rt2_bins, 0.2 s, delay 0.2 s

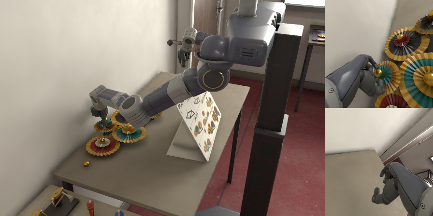R 438 -479 1000, -1 1 -100, 53 -85 -1, 22, tips 17 21 106, 17 73 107, 7 43 74, -10 40 66, -21 39 60. L 638 52 878, -1 1 -100, -64 77 1, 20, tips 15 -22 108, 17 -70 108, 6 -44 64, -10 -43 56, -22 -41 51. Base. Camera -148 1166 1735, 34 -79 -50, -92 -40 0

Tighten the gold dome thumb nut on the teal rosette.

0 128 128 128 128 128 128 196 128 128 128 128 128 128 128 128 128 128 128 128 128 128 128 127 128 127 129 130 179 199 128 128 128 128 129 127 128 128 129 128 129 131 128 129 130 128 128 128
